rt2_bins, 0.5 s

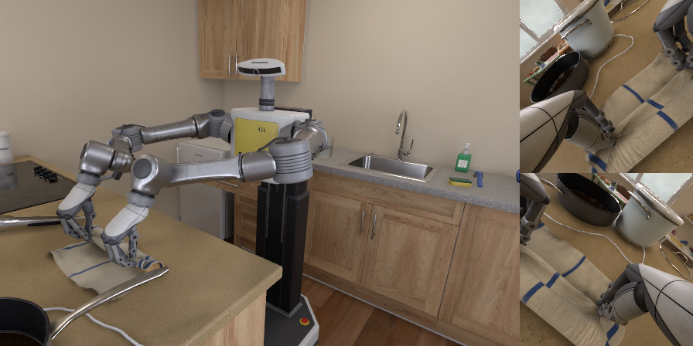R 746 -130 957, -19 -1 -98, 98 8 -19, 0, tips 18 45 134, 26 55 136, 6 54 135, -12 51 132. L 739 79 959, -18 2 -98, -98 10 19, 0, tips 17 -41 136, 26 -55 136, 6 -55 137, -11 -52 132. Base. Camera 1099 744 1400, -77 -57 -28, -60 80 4

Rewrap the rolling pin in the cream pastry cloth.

0 135 127 122 127 132 128 255 128 128 128 128 128 128 128 128 128 128 128 128 135 129 122 129 132 128 255 128 128 128 128 128 128 128 128 128 128 128 128 128 128 128
